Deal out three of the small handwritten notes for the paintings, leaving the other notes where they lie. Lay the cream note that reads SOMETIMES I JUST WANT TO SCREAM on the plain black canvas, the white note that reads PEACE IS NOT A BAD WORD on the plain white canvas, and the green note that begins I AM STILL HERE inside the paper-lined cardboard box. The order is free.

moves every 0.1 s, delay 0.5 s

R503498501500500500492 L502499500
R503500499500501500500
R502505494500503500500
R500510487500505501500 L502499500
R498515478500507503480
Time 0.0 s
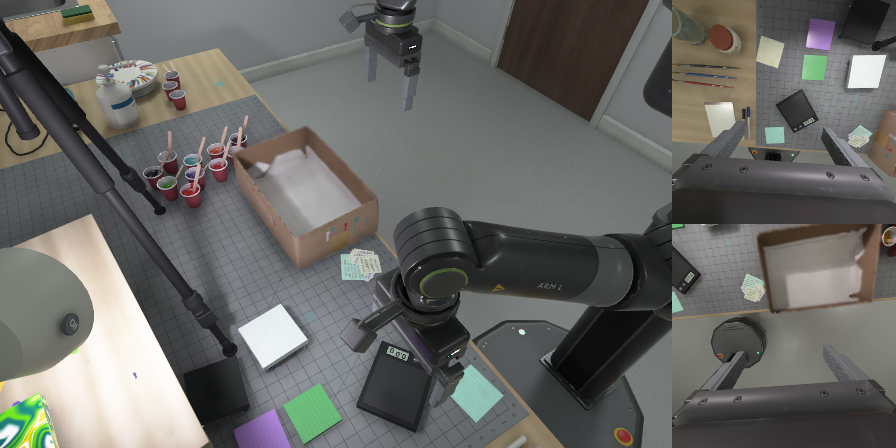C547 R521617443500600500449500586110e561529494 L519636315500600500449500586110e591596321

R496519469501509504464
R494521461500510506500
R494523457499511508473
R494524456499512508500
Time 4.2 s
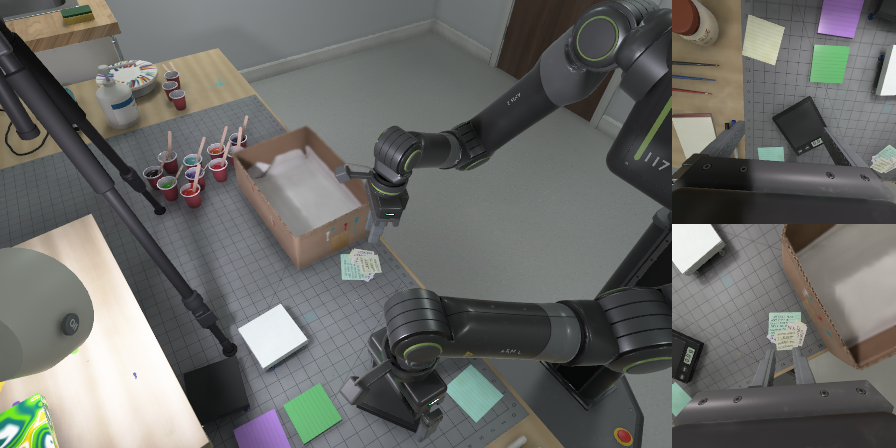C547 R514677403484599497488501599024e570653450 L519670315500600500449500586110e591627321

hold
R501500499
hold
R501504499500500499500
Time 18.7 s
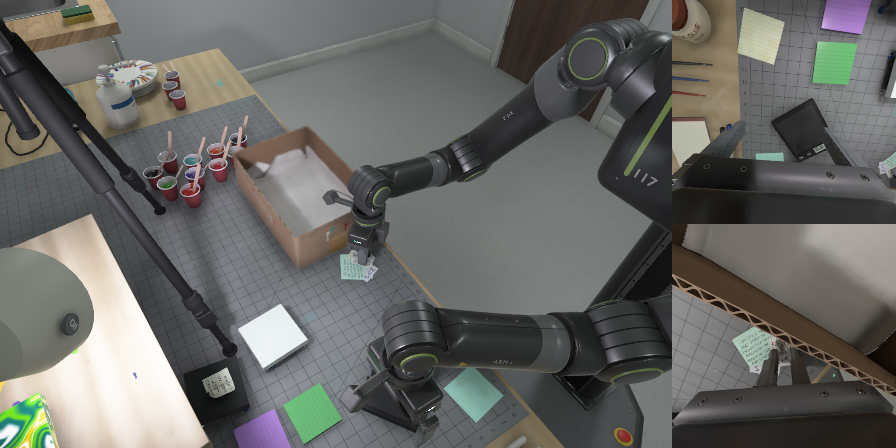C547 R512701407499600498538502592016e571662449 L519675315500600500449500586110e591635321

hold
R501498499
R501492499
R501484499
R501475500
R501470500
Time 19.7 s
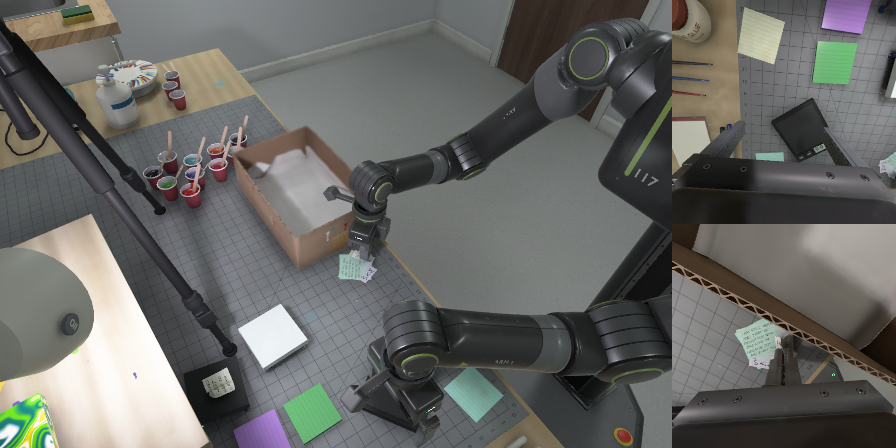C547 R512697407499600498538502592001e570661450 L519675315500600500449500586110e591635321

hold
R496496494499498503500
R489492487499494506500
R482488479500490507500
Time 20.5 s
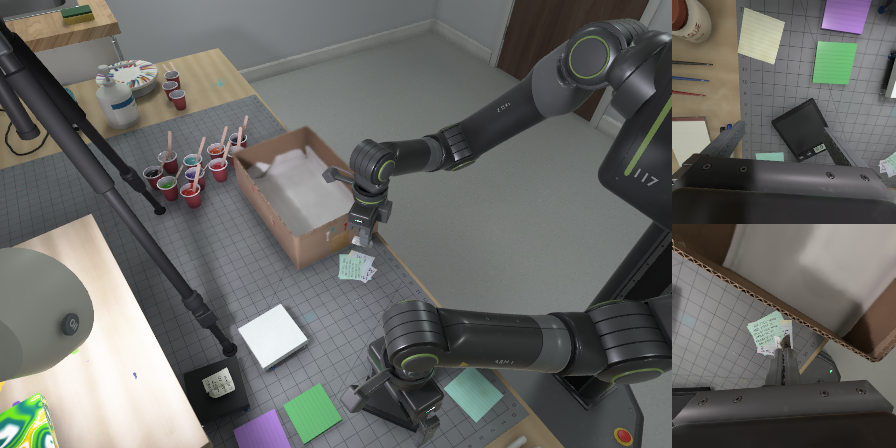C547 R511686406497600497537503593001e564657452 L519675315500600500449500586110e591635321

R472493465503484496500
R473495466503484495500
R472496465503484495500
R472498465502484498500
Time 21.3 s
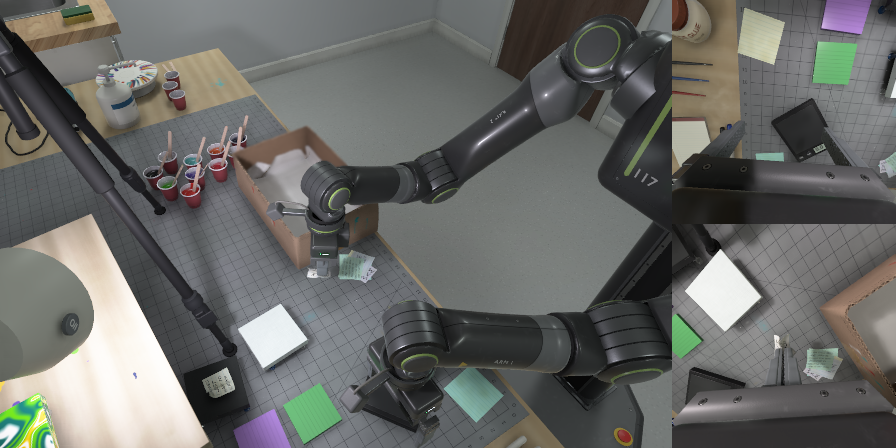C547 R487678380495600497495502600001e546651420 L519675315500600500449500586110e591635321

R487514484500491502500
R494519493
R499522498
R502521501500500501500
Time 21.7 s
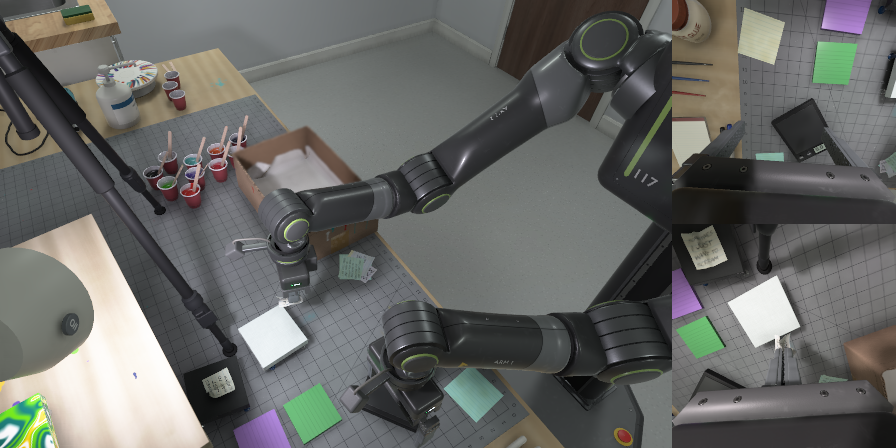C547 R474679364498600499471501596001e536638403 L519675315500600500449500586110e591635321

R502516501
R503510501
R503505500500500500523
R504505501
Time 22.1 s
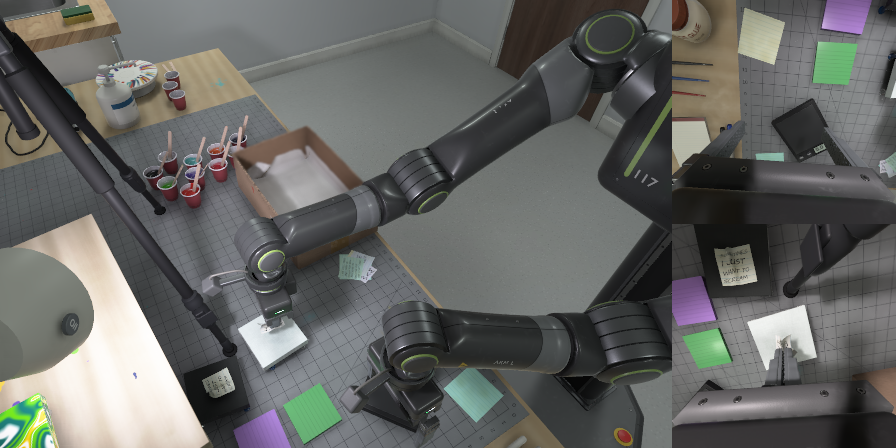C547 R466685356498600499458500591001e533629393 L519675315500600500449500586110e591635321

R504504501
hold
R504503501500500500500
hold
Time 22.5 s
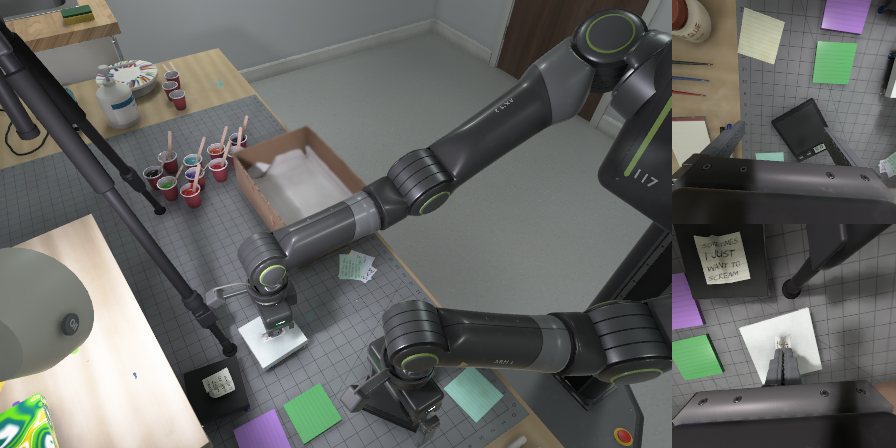C547 R466692356497600499458500591001e533628391 L519675315500600500449500586110e591635321

hold
hold
R504494502
R505484503500502500500
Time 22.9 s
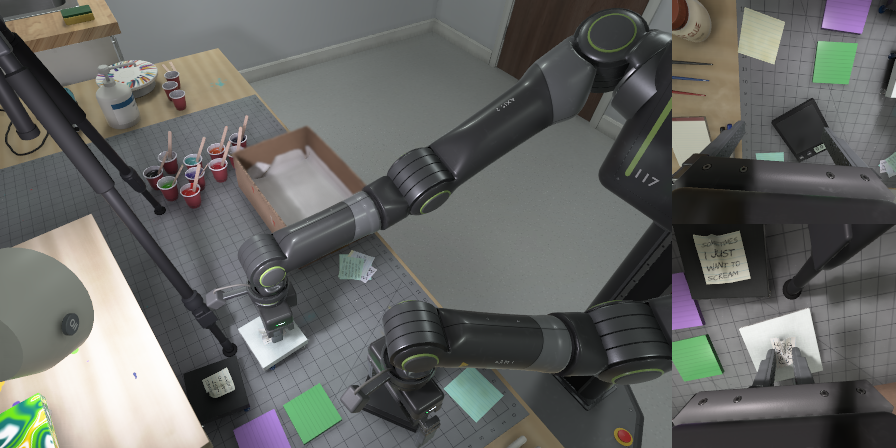C547 R466693356497600499458500591024e532627391 L519675315500600500449500586110e591635321

R510474510499507500500
R519470518500512499500
R528475528500515499500
R533482533500517500500
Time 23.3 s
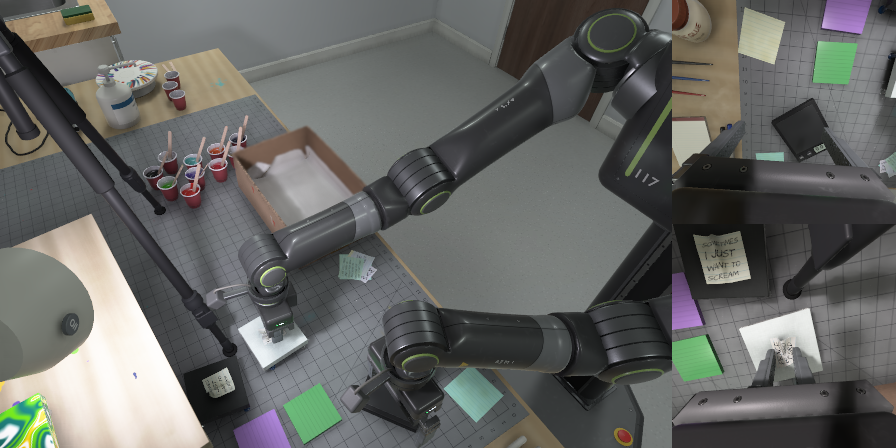C547 R466693356497600499458500591024e532627391 L519675315500600500449500586110e591635321

R534490536499517501500
R533494536498517502500
R534497536498517504500
R534498536497517505500
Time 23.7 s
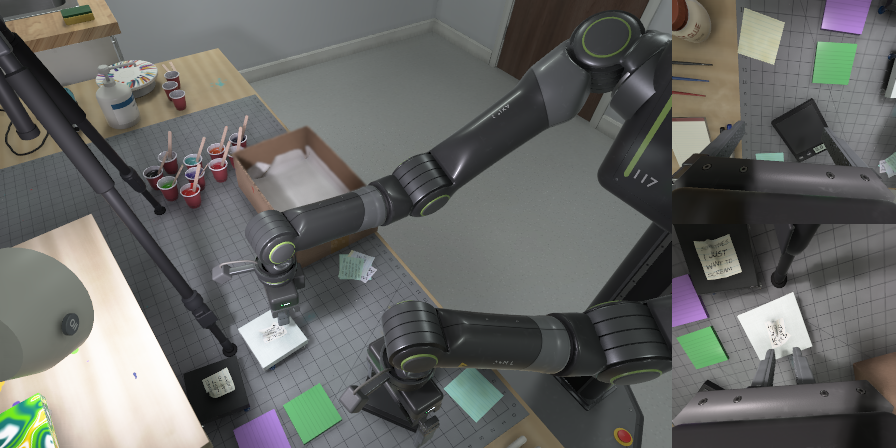C547 R471683361497600499469500595024e535635398 L519675315500600500449500586110e591635321

R534501536497517505500
R533503536497517505500
R532505534498516502500
R529507531499514499500
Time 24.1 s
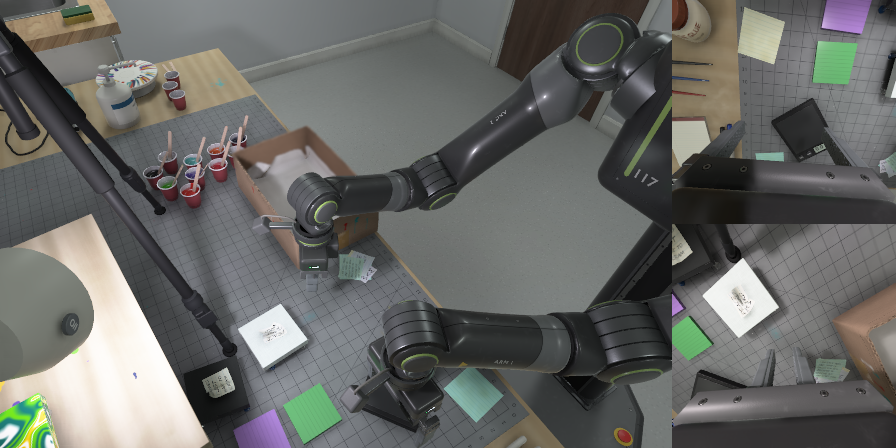C547 R485679377493600497494502600024e544649415 L519675315500600500449500586110e591635321

R523507523500511496500
R516505515501508494500
R509503507
R504501502
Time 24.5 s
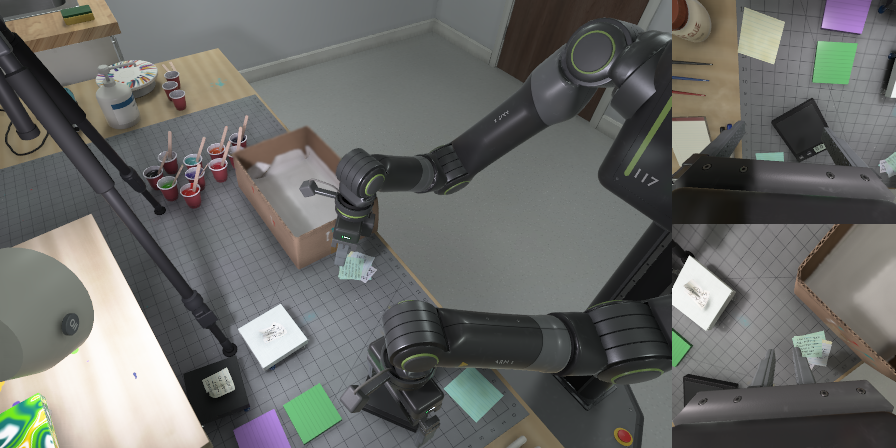C547 R500679393484599496519507598024e557658435 L519675315500600500449500586110e591635321

hold
hold
R500506501500500498500
R498514501501499496500
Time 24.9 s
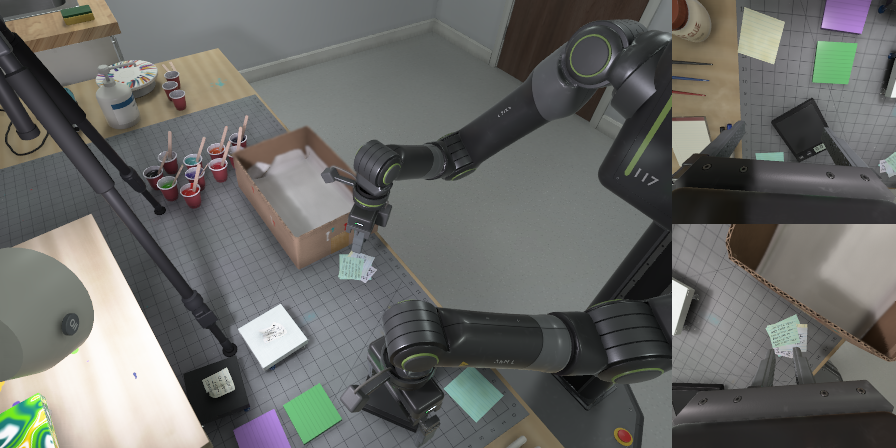C547 R508682402489599498534506594024e563658447 L519675315500600500449500586110e591635321

R497521501501499494500
R497526502501499494500
R498526502501499496500
R499523501501499498500
R500518500
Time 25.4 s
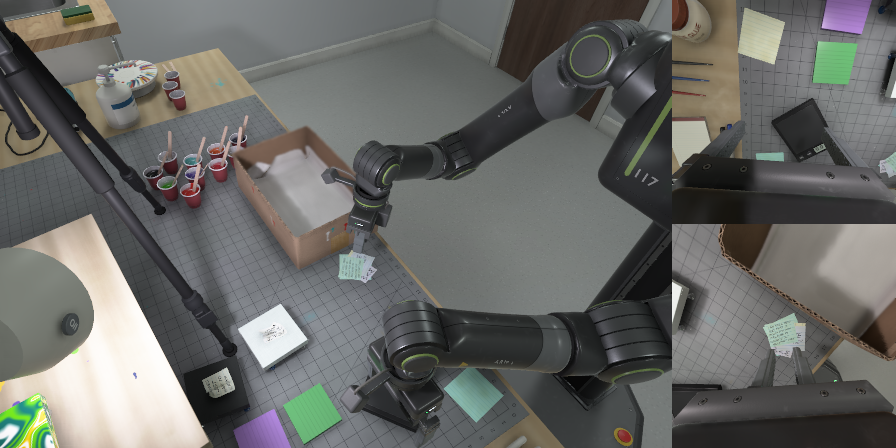C547 R508684402491600498534505594024e563658447 L519675315500600500449500586110e591635321

R501514500500500500500
R501512500
R501510500
R502507500
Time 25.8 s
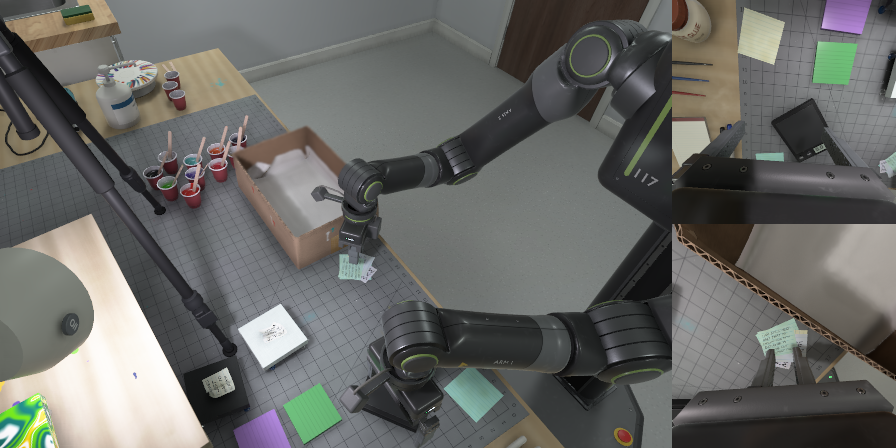C547 R506695403499600500533501595024e564660444 L519675315500600500449500586110e591635321

R501507500500500500490
hold
hold
hold
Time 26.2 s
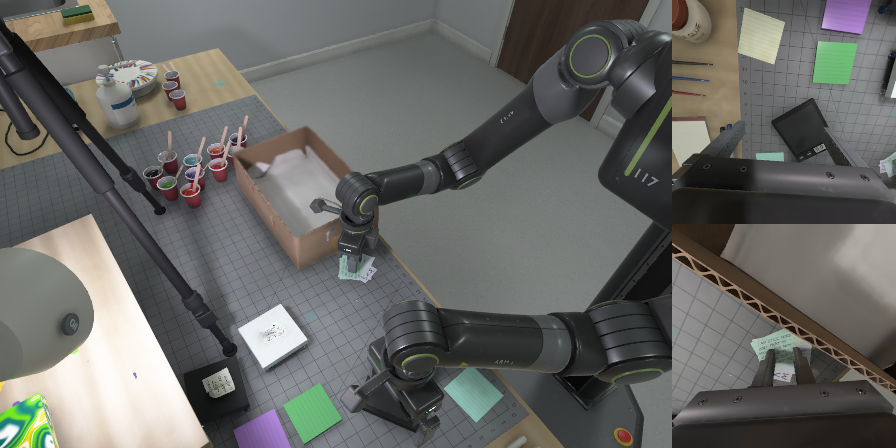C547 R506701403500600500532500595024e566661442 L519675315500600500449500586110e591635321

R502507500500500500496
hold
R502507501500501499503
R502503501
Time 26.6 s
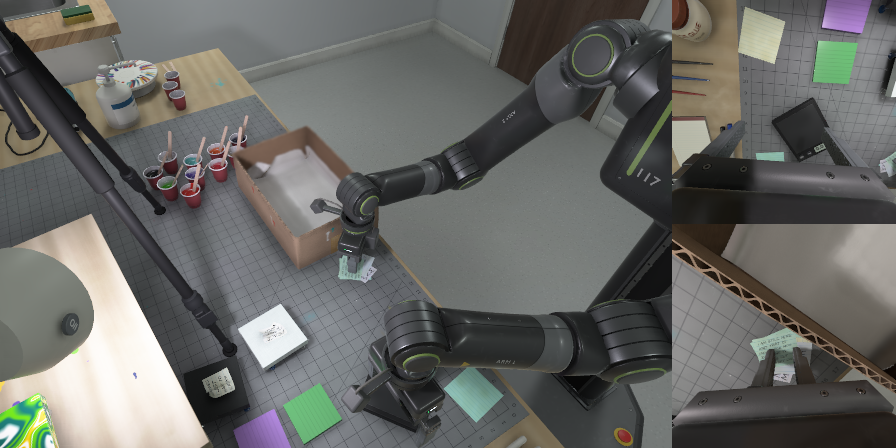C547 R506701403500600500532500595020e566661442 L519675315500600500449500586110e591634321

R502498500
R502498500
R502498500500500501492
R502497500500500501492
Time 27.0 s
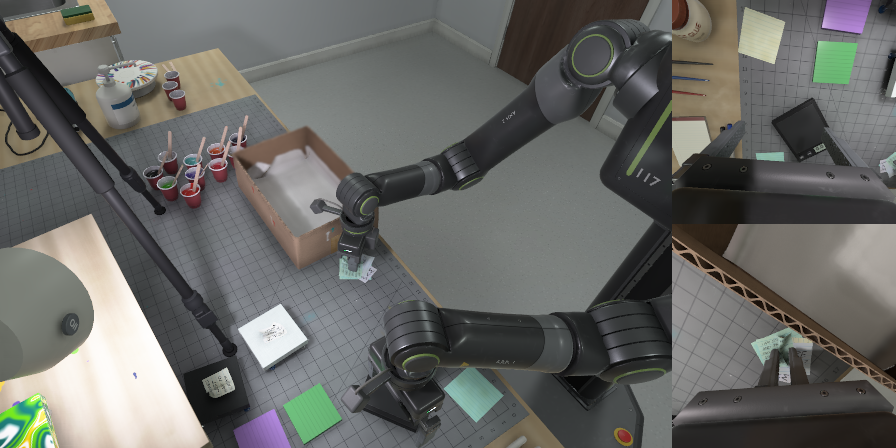C547 R506701403499600500532500595013e566661442 L519675315500600500449500586110e591634321

R502497500500500500492
hold
R500499499500500500495
hold
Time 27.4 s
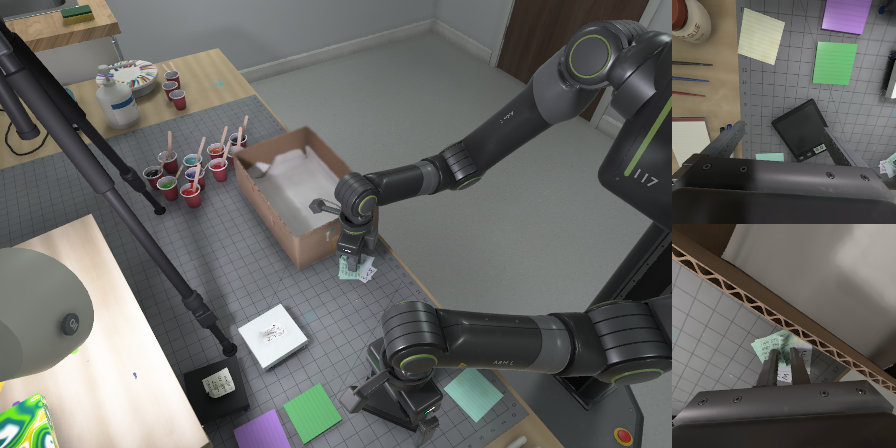C547 R506701403501600500532500595016e565661442 L519675315500600500449500586110e591635321

R501499500
hold
R502497500500500501500
R501490499499500504500
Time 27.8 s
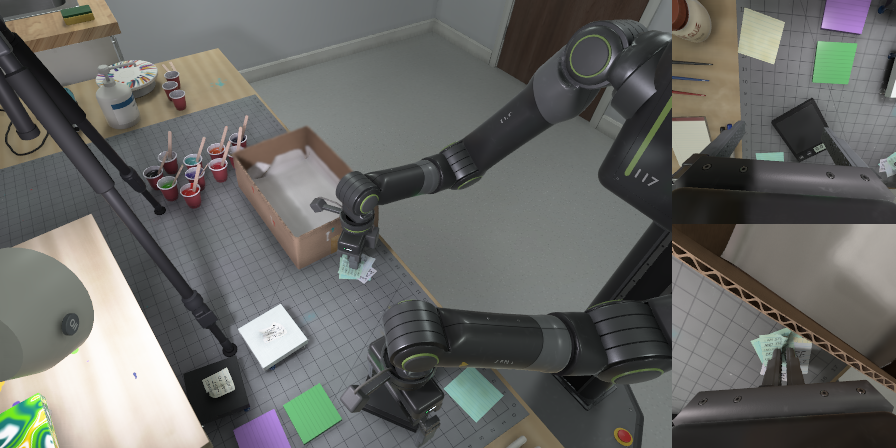C547 R506701403500600500532500595006e566661443 L519675315500600500449500586110e591635321

R499479499498500507500
R498466500498500509500
R499456500499500509500
R499453499499500509500
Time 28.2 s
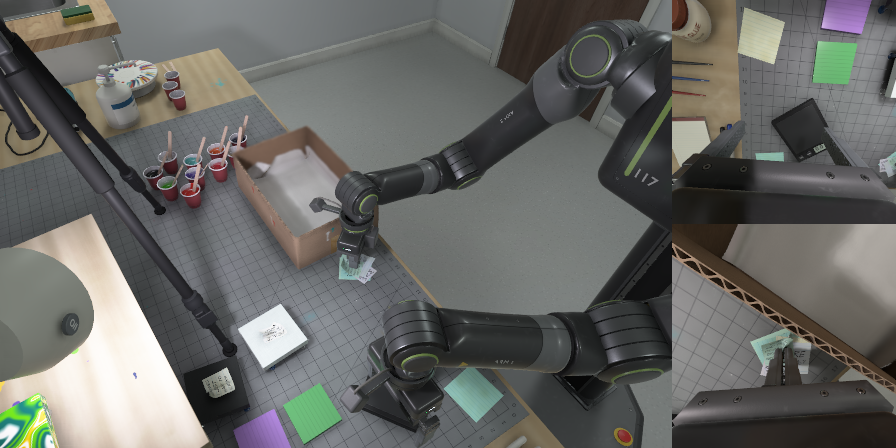C547 R506701403500600500532500595002e566661443 L519675315500600500449500586110e591635321

R498455499498500509500
R499464499498500508500
R500476500499500506500
R500488500500500504500
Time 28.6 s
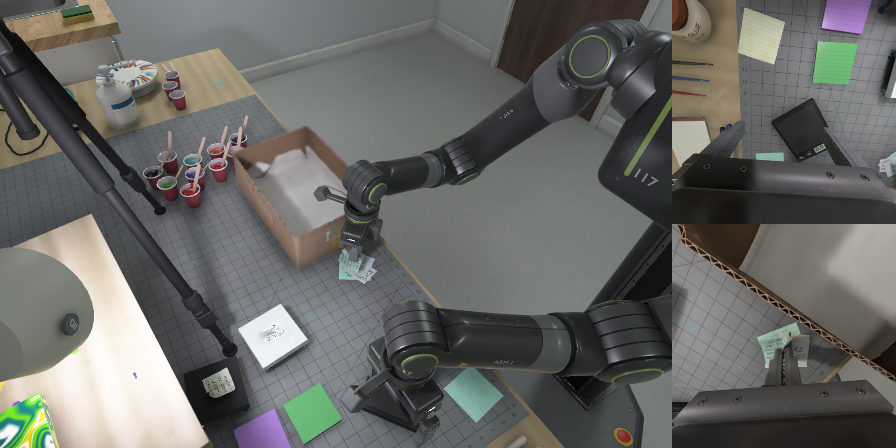C547 R505692403491600498532505595002e566660446 L519675315500600500449500586110e591635321

hold
hold
R500490501499500501500
R497479505499500502500
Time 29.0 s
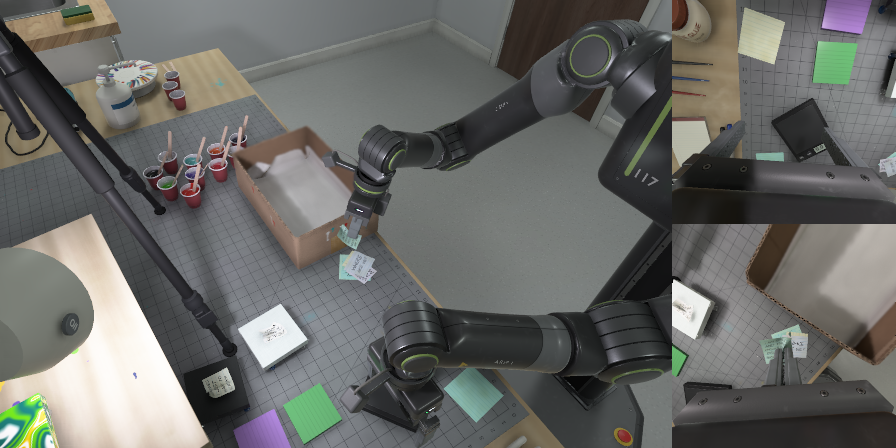C547 R504674403478597496531511594002e561655452 L519675315500600500449500586110e591635321

R491473516501500498500
R485472527502500492500
R479480536501500491500
R475491542501500493500
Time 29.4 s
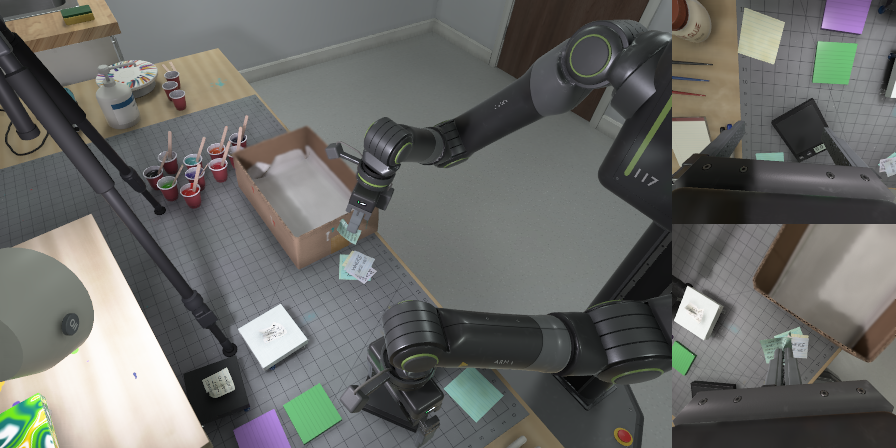C547 R504671403474597496531513594002e560654452 L519675315500600500449500586110e591635321

R474504544501500494500
R475514542501500495500
R478525538501500495500
R481535533501499495500
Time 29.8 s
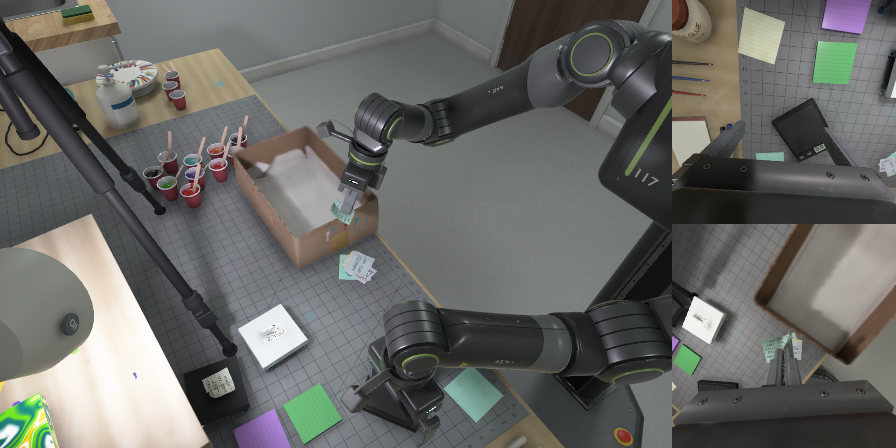C547 R500661409478598496531510594002e551642461 L519675315500600500449500586110e591635321

R486543525502499495500
R491547517502500496500
R496545510501500496500
R500541505501500497500
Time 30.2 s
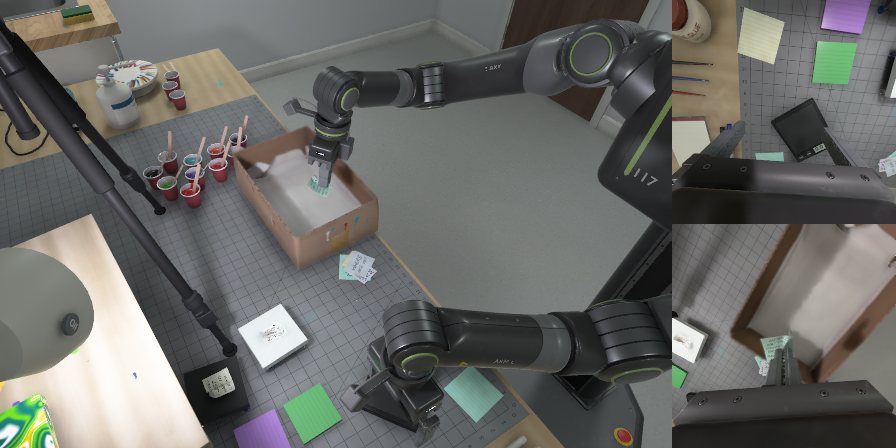C547 R488662428489599497532506594002e549629473 L519675315500600500449500586110e591635321

R501534501
R502528499501500500500
R502523498
R502518499
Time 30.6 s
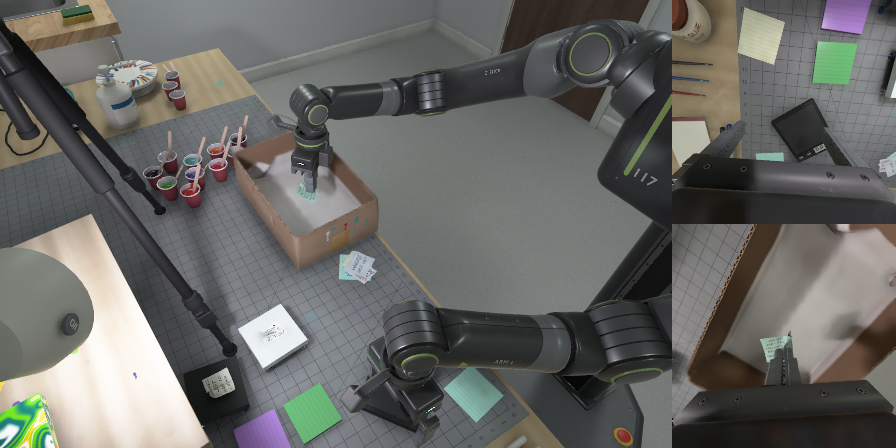C547 R480679440497600499532502595002e549633469 L519675315500600500449500586110e591635321

R501511500
R502506499500500500522
R502503499
hold
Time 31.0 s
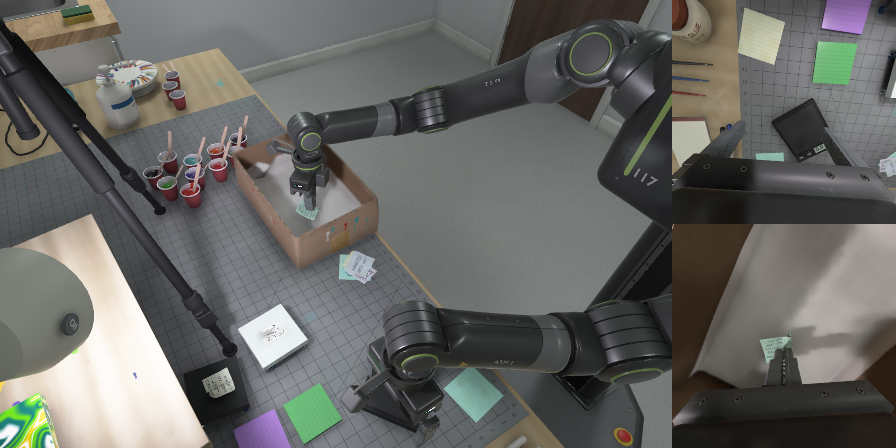C547 R480695441500600499532500595002e550640463 L519675315500600500449500586110e591635321

R502503499500500500500
hold
R502503501
hold
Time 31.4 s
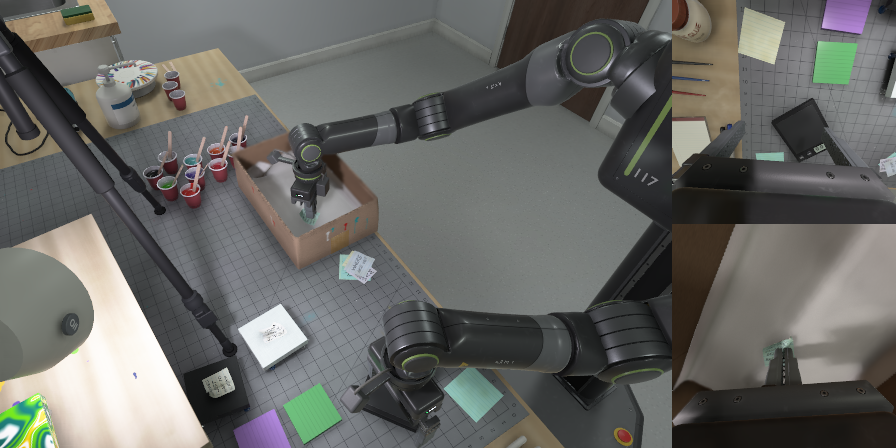C547 R480701441500600500532500595002e551642461 L519675315500600500449500586110e591635321

R502503501
hold
hold
hold
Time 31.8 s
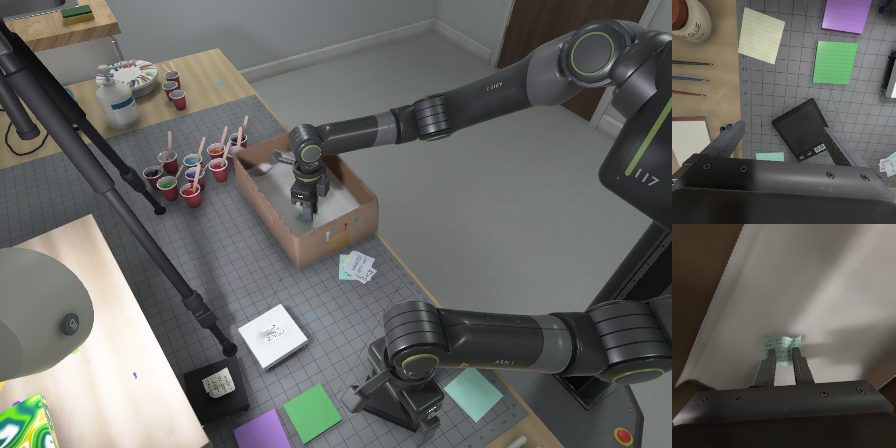C547 R480701441500600500532500595023e551642460 L519675315500600500449500586110e591635321

hold
R502493500
R502481500
R501464500
R502453498500499500500
R500450490500494501500
R498454480500489501497
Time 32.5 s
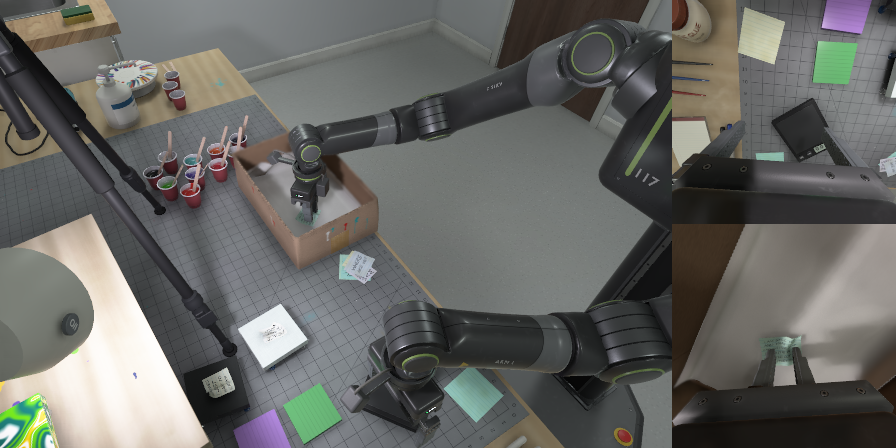C547 R480700441500600500532500595024e551642460 L519675315500600500449500586110e591635321

R495461469500488501500
R493468458500488501500
R492476451500487501500
R492483448500487502497
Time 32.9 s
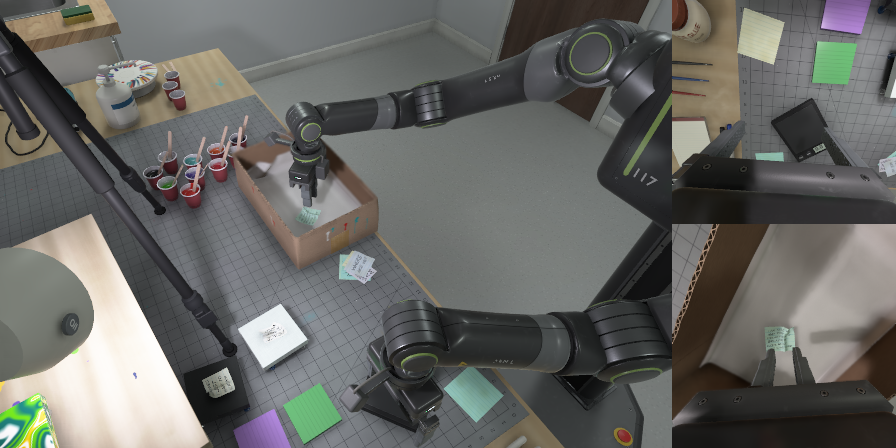C547 R480685440500600500531500595024e549637465 L519675315500600500449500586110e591635321

R492489447500487502500
R492493446500487501500
R492497446500487501500
R492501446499487502500
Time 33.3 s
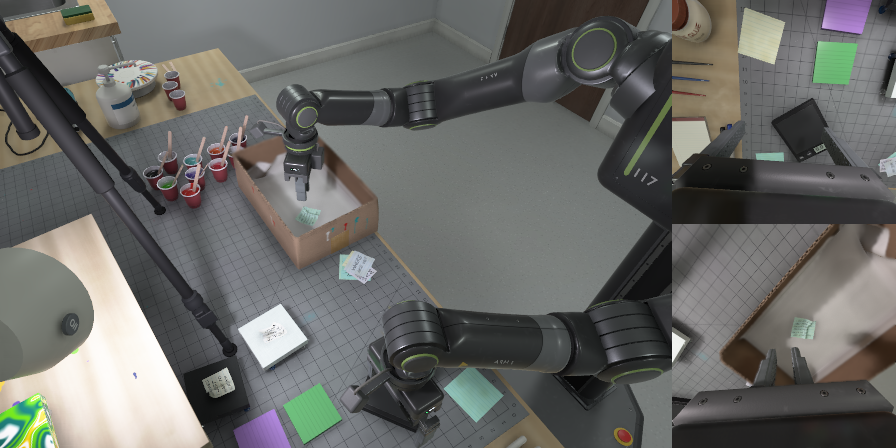C547 R477669425498600500512501599021e542634459 L519675315500600500449500586110e591635321

R492505446499488502500
R492507447500488502496
R492511447500487502500
R492514448500487502495
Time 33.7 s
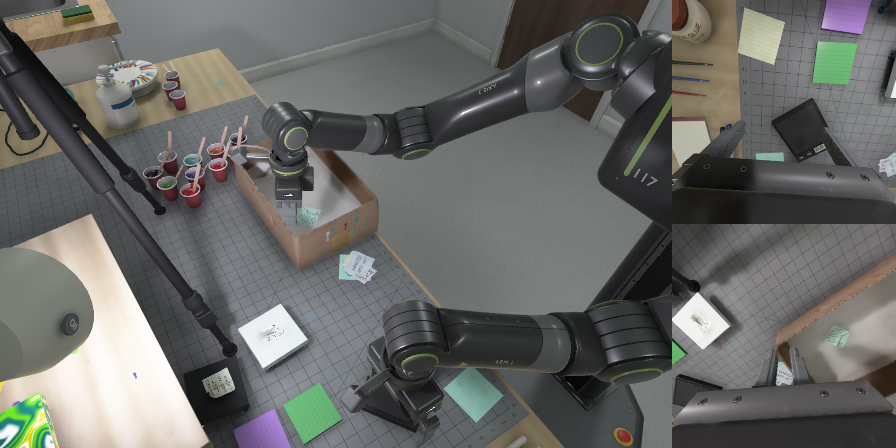C547 R472665402496600499492501600018e535636438 L519675315500600500449500586110e591635321

R493518453500488502500
R494519459499490502495
R496517470499492502500
R498512482500495502500
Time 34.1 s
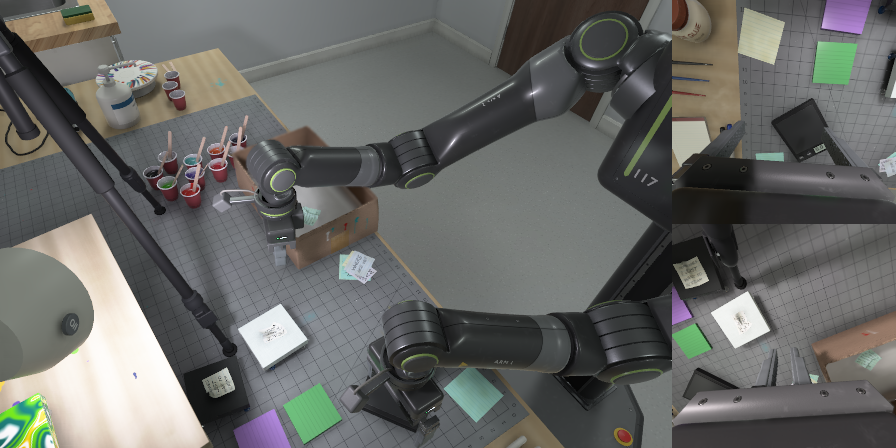C547 R468668378495600497473501596018e533636416 L519675315500600500449500586110e591635321

R500506492
R501501499499499501500
hold
R502499501
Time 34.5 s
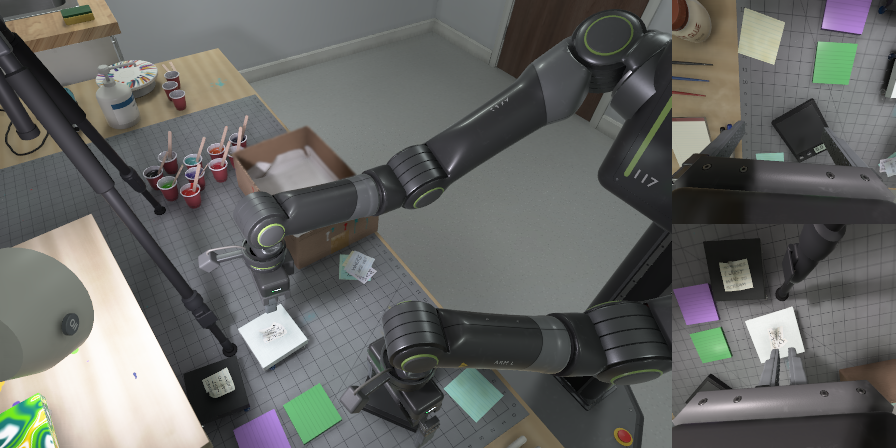C547 R465676358494600496457501590012e532631398 L519675315500600500449500586110e591635321

hold
hold
hold
R503498500
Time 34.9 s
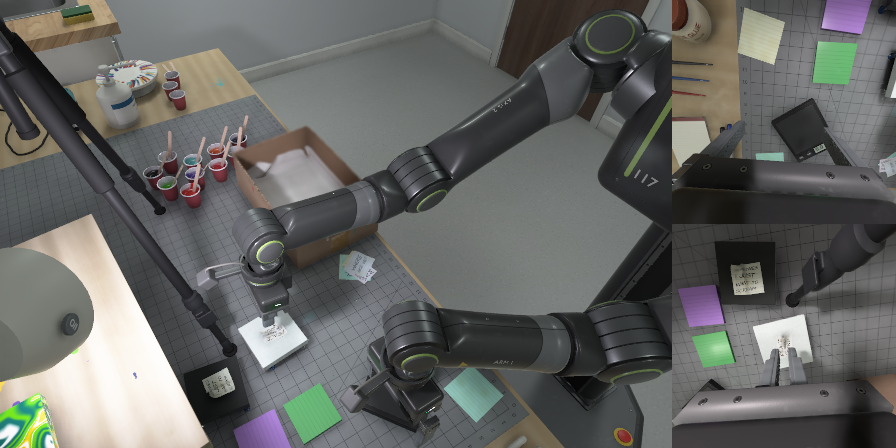C547 R464679355493600496453500589012e532629394 L519675315500600500449500586110e591635321

hold
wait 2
R502507500
R502516500
R502522500501500500500
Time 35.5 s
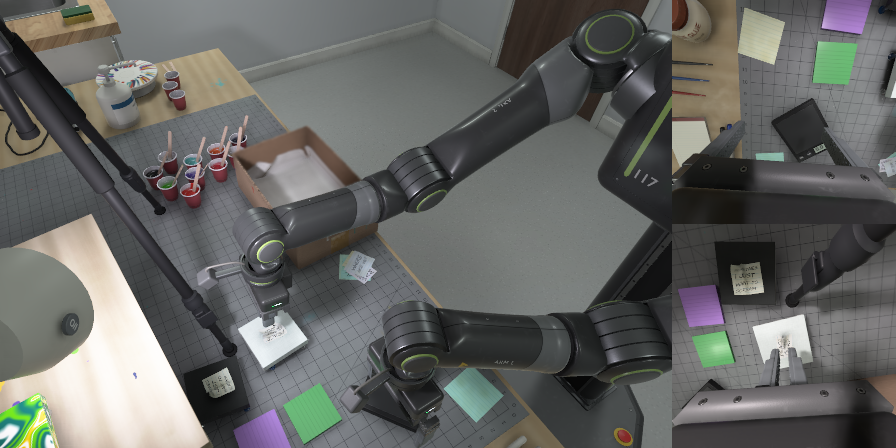C547 R464679355492600495454501589012e532629394 L519675315500600500449500586110e591635321

R502523500
R502519500
R502514501
R504511502
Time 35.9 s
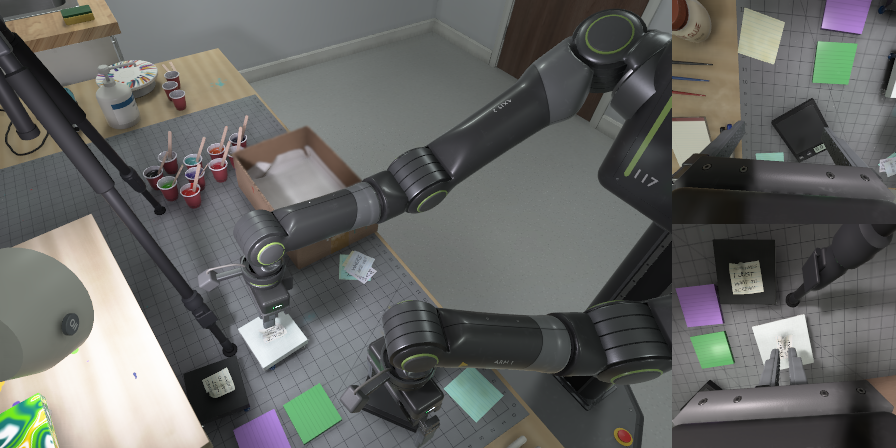C547 R464682355493600495454501589012e532629394 L519675315500600500449500586110e591635321

R505508502
R506506502
R505506502500501500518
R505506502
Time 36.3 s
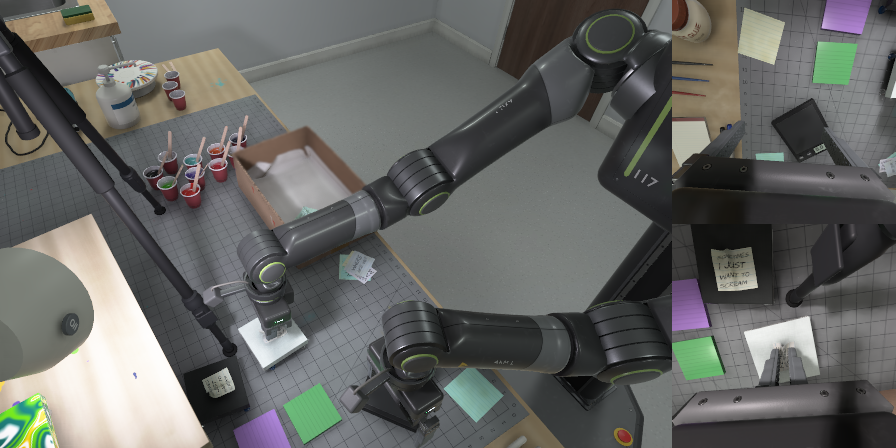C547 R464691355493600496454500589012e533628392 L519675315500600500449500586110e591635321

R505506502500500499500
hold
hold
hold
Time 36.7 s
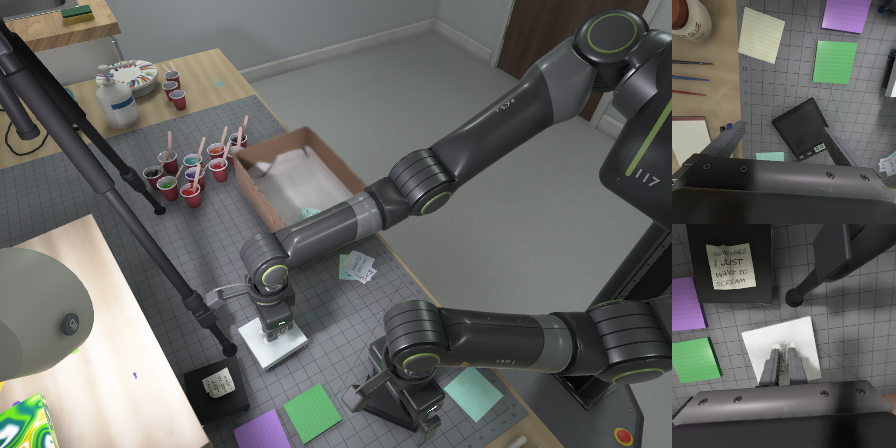C547 R464693355492600496454500589012e533628392 L519675315500600500449500586110e591635321

hold
hold
R504498502
R503488502499500500514
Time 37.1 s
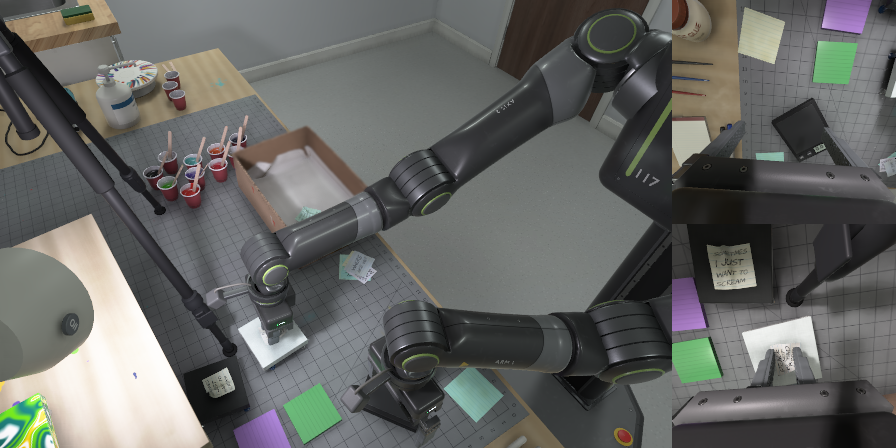C547 R464693355492600496454500589029e533629392 L519675315500600500449500586110e591635321

R500471500498500504500
R502458500497500506540
R509454505497501506500
R517457511498501506540
R525465518498501505527
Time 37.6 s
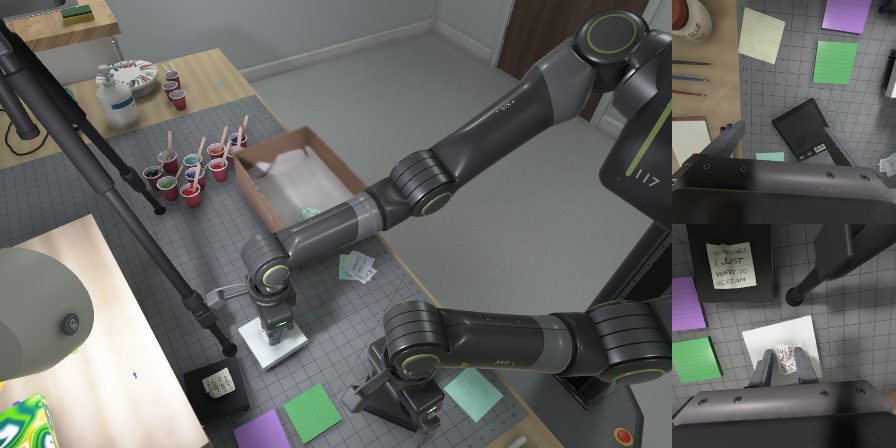C547 R464693355492600496454500589030e533629392 L519675315500600500449500586110e591635321

R531472523498501503528
R532477523499502503500
R530480520499502504508
R523485516499501504500
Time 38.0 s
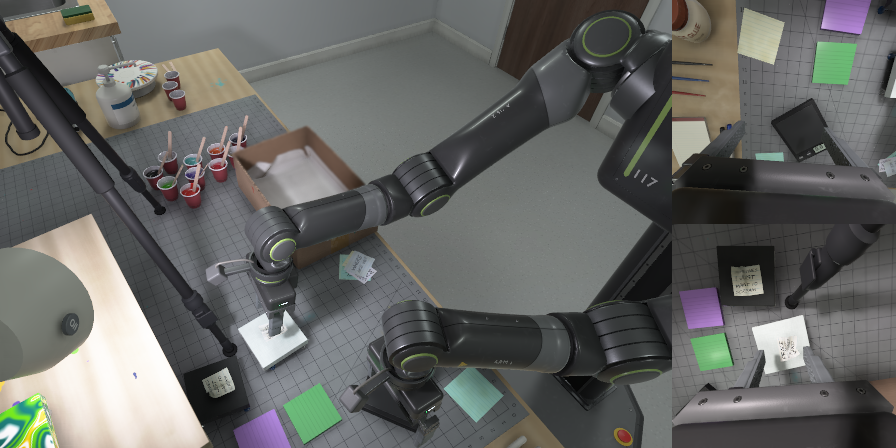C547 R465678356485599493454500589061e536636398 L519675315500600500449500586110e591635321

R515490510498501504500
R507494504499500503500
R503497501500500501500
R501499500
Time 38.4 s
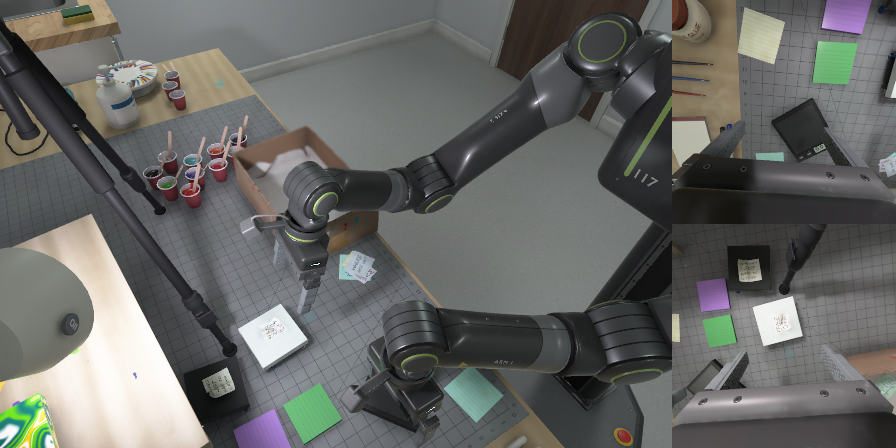C547 R477665365478597490456499590104e541645409 L519675315500600500449500586110e591635321

hold
hold
hold
R502499500
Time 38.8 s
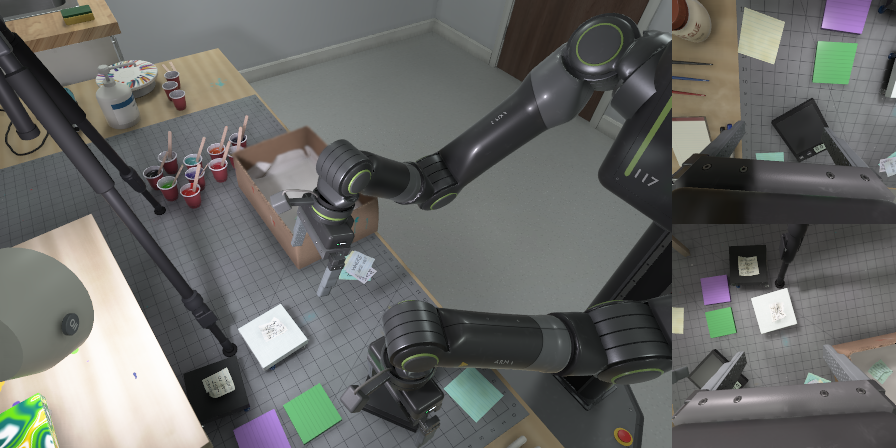C547 R483660370472595488457498590110e545650416 L519675315500600500449500586110e591635321

hold
hold
hold
hold
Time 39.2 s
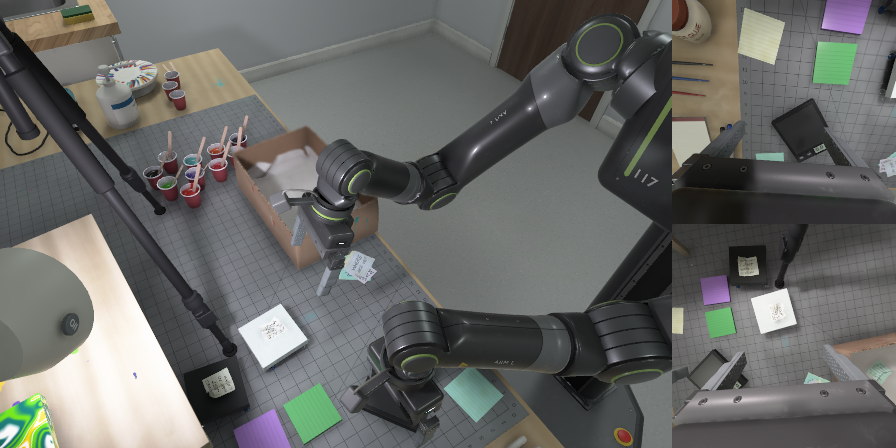C547 R483660370472595488457498590110e545649416 L519675315500600500449500586110e591635321

hold
hold
hold
hold
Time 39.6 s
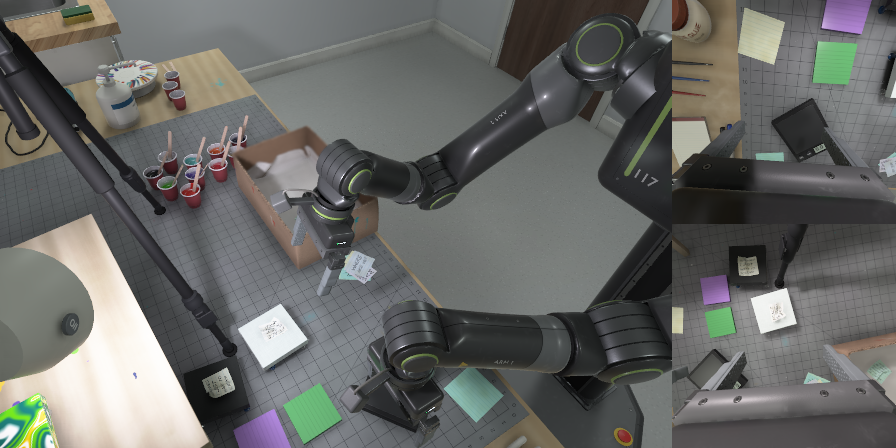C547 R483660370472595488457498590110e545649416 L519675315500600500449500586110e591635321

hold
hold
hold
hold
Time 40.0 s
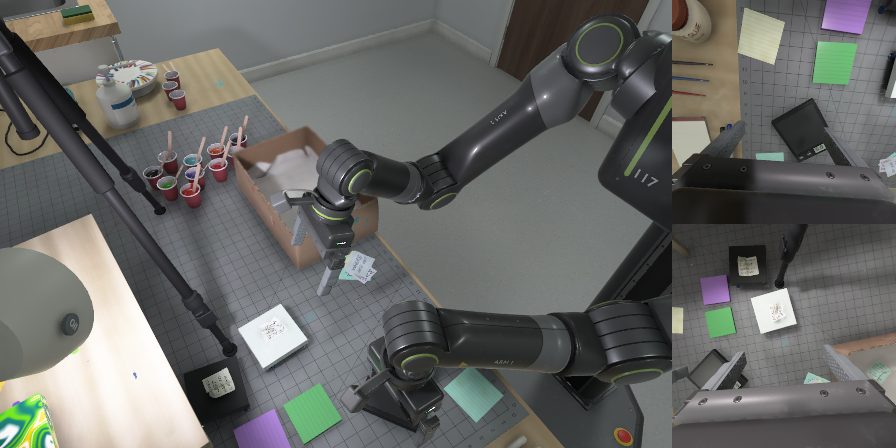C547 R483660370472595488457498590110e545650416 L519675315500600500449500586110e591635321

done
